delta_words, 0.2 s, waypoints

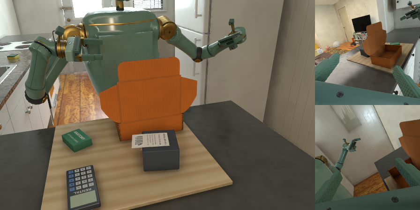R -232 195 964, 98 7 18, 15 30 -94, 110. L 307 235 1176, -57 7 -82, -73 42 54, 110. Base. Camera 509, -1 42 91, 100 3 0

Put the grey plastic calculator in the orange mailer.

R left 2 down 2 near 13 tipaway 0 L left 1 B500500500
